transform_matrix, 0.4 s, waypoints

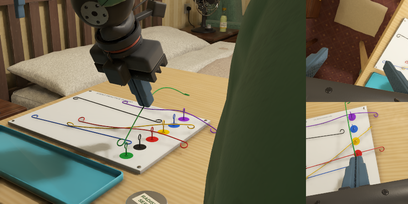R 670 62 100, 49 -6 -87, -13 -99 0, 1. L 782 494 214, 0 0 -100, 0 -100 0, 110. Camera 108 -215 329, 85 39 -35, 42 -91 0
right matrix: 0.864 -0.132 0.485 0.670 -0.117 -0.991 -0.063 0.062 0.489 -0.003 -0.872 0.100; gripper: 0.001
left matrix: 1.000 0.000 -0.002 0.782 0.000 -1.000 0.000 0.494 -0.002 0.000 -1.000 0.214; gripper: 0.110

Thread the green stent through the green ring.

right matrix: 0.864 -0.131 0.486 0.670 -0.115 -0.991 -0.063 0.062 0.490 -0.001 -0.872 0.100; gripper: 0.004
left matrix: 1.000 0.000 -0.001 0.781 0.000 -1.000 0.000 0.494 -0.001 0.000 -1.000 0.214
